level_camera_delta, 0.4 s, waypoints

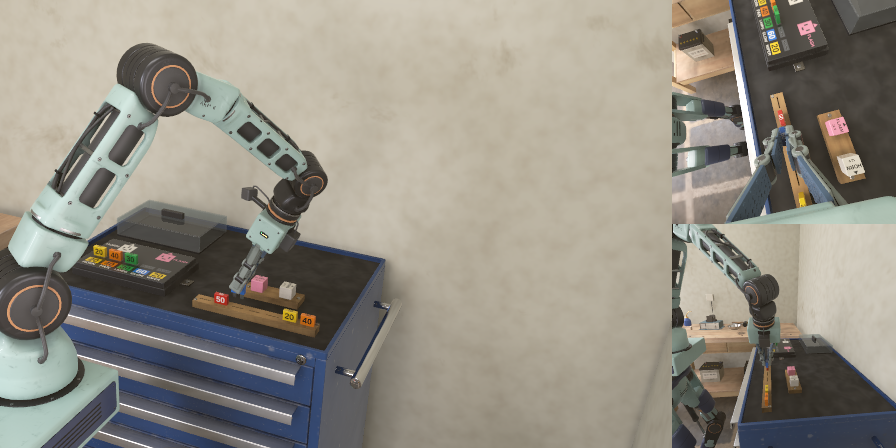R -135 663 1244, -41 90 14, 32 -1 95, 7. Base. Camera 1700, 3 39 92, 100 -9 0

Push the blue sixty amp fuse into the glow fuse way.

R460456523500500500493
